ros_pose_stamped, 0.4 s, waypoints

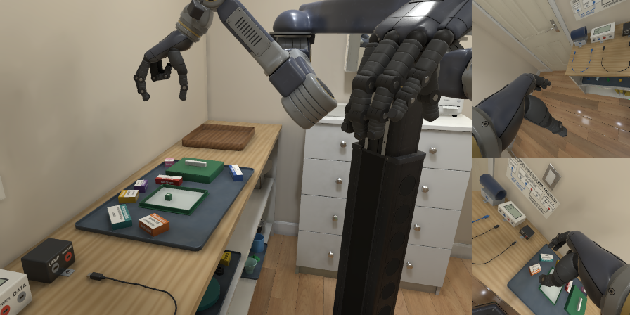R 477 -134 414, 0 0 -100, 88 -47 0, 66, tips 15 7 125, 24 86 125, 6 89 125, -10 41 66, -21 39 59. L 383 390 460, 0 0 -100, -100 0 0, 96, tips 15 12 123, 21 -106 124, 4 -106 125, -12 -107 122, -28 -104 102. Base. Camera 701 631 542, -44 -83 -33, -88 47 0
right_pose: {position: {x: 0.4770, y: -0.1343, z: 0.4139}, orientation: {x: -0.857, y: -0.516, z: 0.000, w: 0.002}}
right_gripper: {position: 0.0659}
right_thumb: {thumb_x: 0.0151, thumb_y: 0.0066, thumb_z: 0.1248}
right_index: {index_x: 0.0239, index_y: 0.0864, index_z: 0.1254}
right_middle: {middle_x: 0.0063, middle_y: 0.0887, middle_z: 0.1254}
right_ring: {ring_x: -0.0100, ring_y: 0.0405, ring_z: 0.0656}
right_little: {little_x: -0.0211, little_y: 0.0391, little_z: 0.0594}
left_pose: {position: {x: 0.3828, y: 0.3900, z: 0.4602}, orientation: {x: 0.707, y: -0.707, z: 0.000, w: 0.002}}
left_gripper: {position: 0.0960}
left_thumb: {thumb_x: 0.0151, thumb_y: 0.0120, thumb_z: 0.1231}
left_index: {index_x: 0.0211, index_y: -0.1057, index_z: 0.1242}
left_middle: {middle_x: 0.0040, middle_y: -0.1062, middle_z: 0.1253}
left_ring: {ring_x: -0.0125, ring_y: -0.1069, ring_z: 0.1215}
left_little: {little_x: -0.0281, little_y: -0.1044, little_z: 0.1022}
base: {forward: 0.0000, left: 0.0000, turn_left: 0.000}

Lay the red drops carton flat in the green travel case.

right_pose: {position: {x: 0.4521, y: -0.2480, z: 0.3444}, orientation: {x: -0.950, y: -0.313, z: 0.001, w: -0.002}}
right_gripper: {position: 0.0677}
right_thumb: {thumb_x: 0.0151, thumb_y: 0.0051, thumb_z: 0.1248}
right_index: {index_x: 0.0239, index_y: 0.0881, index_z: 0.1254}
right_middle: {middle_x: 0.0063, middle_y: 0.0877, middle_z: 0.1254}
right_ring: {ring_x: -0.0100, ring_y: 0.0405, ring_z: 0.0664}
right_little: {little_x: -0.0215, little_y: 0.0392, little_z: 0.0598}
left_pose: {position: {x: 0.3829, y: 0.3901, z: 0.4600}, orientation: {x: 0.707, y: -0.707, z: 0.000, w: 0.001}}
